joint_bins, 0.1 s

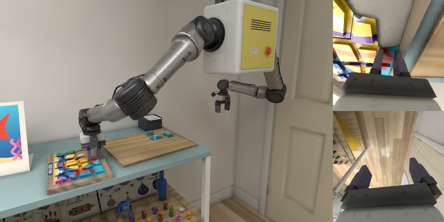R joints -8 38 -7 118 37 -101 22, 338 -356 940, 0 0 -100, 0 -100 0, 94. L joints -20 56 4 92 56 -74 -15, 306 577 894, 0 0 -100, -25 -97 0, 27. Torso joints 521. Base. Camera -565 892 1287, 75 -62 -23, -64 -77 -2

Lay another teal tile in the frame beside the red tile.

128 128 128 128 128 128 128 255 128 128 129 135 127 124 136 73 128 128 128 128
